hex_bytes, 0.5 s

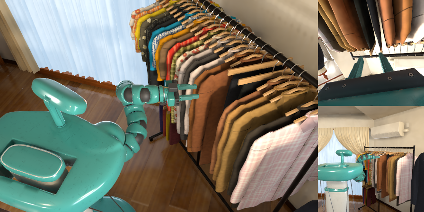R 119 868 848, 100 4 9, -8 -5 100, 45. Camera 2213, -3 75 66, 100 4 0

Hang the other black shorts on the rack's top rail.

done
